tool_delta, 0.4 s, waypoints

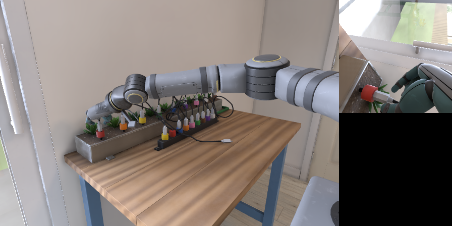R -233 226 624, -25 65 72, -96 -4 -29, 14, tips 13 20 104, 12 59 105, 6 35 60. Base. Camera 354, 0 30 95, 100 1 0

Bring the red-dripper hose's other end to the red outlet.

R499500479500500500499t500501500i500499500m500501502 B500500500
